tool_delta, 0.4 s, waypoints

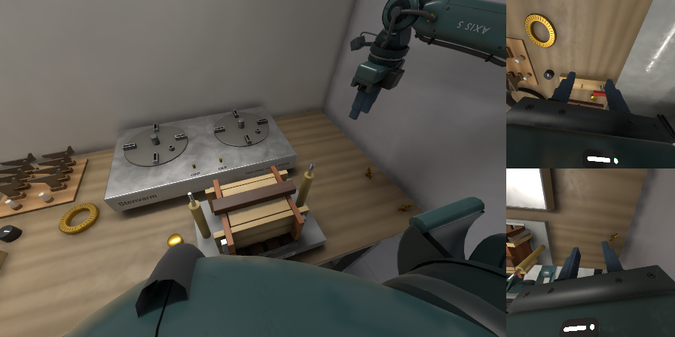R 279 279 454, 0 100 0, 81 0 59, 40. L -459 305 99, -15 99 -3, 22 0 -98, 55. Base. Head -18 48. Camera 1317, 0 74 67, 100 0 0

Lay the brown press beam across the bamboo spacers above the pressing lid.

R500500500 L432507519495503465500
